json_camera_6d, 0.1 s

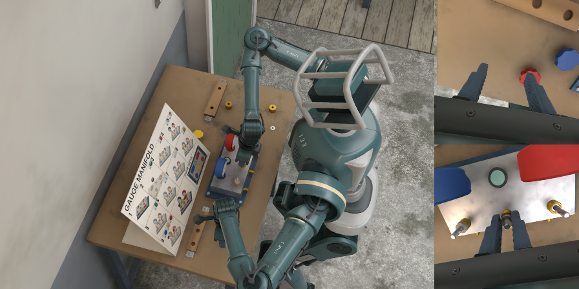R 90 56 1976, -10 50 86, 29 -81 51, 16. L 25 302 1847, 1 53 85, 22 -83 52, 56. Base. Camera 1784, -1 -53 -85
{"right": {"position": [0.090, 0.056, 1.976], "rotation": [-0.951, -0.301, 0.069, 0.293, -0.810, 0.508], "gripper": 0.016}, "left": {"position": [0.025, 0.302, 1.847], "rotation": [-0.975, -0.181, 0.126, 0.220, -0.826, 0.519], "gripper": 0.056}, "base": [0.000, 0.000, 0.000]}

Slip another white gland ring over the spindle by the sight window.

{"right": {"position": [0.091, 0.061, 1.983], "rotation": [-0.951, -0.301, 0.069, 0.293, -0.810, 0.508], "gripper": 0.031}, "left": {"position": [0.025, 0.302, 1.847], "rotation": [-0.975, -0.181, 0.126, 0.220, -0.826, 0.519], "gripper": 0.056}, "base": [0.000, 0.000, 0.000]}
